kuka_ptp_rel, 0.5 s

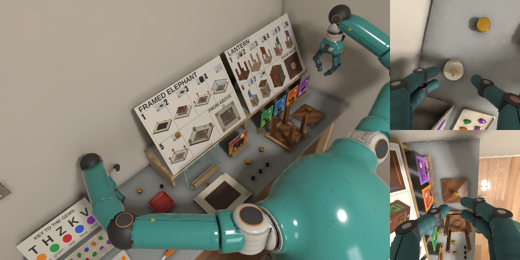R joints -5 108 63 90 -71 116 12, 398 -484 245, 0 1 -100, -99 -10 -1, 17, tips 0 -17 145, 12 16 147, -12 16 147. L joints 112 88 -88 70 -75 84 -151, 569 495 49, 0 -1 -100, -92 -38 0, 50, tips 0 34 145, 12 -33 147, -12 -33 147. Torso joints 352. Base. Camera -117 454 975, 60 -32 -73, -58 -81 -12

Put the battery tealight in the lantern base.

R: GRIP(16.9)
L: PTP_REL {A1 -3.10, A2 -0.83, A3 -0.23, A4 0.02, A5 0.07, A6 -3.43, A7 -0.07}
L: GRIP(36.3)
L: SET_thumb({thumb_x 0.0, thumb_y -5.2, thumb_z 0.0})
L: SET_index({index_x 0.0, index_y 6.0, index_z 0.0})
L: SET_middle({middle_x 0.0, middle_y 6.0, middle_z 0.0})
